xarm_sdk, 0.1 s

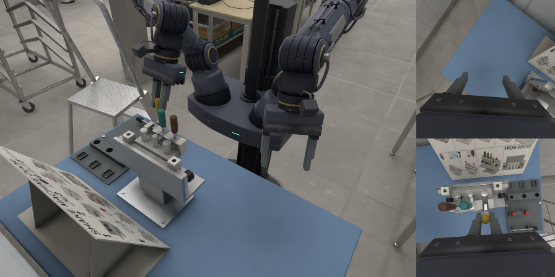R 499 -7 264, 35 0 -94, 0 -100 0, 18. L 496 367 267, 29 17 -94, 50 -86 0, 80. Base. Camera 942 491 710, -60 -45 -66, -60 80 0
right.set_servo_cartesian([499.4, -7.0, 264.2, -179.9, -20.3, 0.0])
right.set_gripper_position(137)
left.set_servo_cartesian([496.1, 367.2, 266.5, -180.0, -19.8, 30.2])
left.set_gripper_position(617)
base.move(0.0, 0.0, 0.0)

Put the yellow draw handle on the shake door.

right.set_servo_cartesian([501.2, -7.6, 263.5, -179.9, -20.4, 0.0])
right.set_gripper_position(0)
left.set_servo_cartesian([496.2, 367.4, 266.4, -179.9, -19.8, 30.2])
base.move(0.1, -0.2, 0.0)
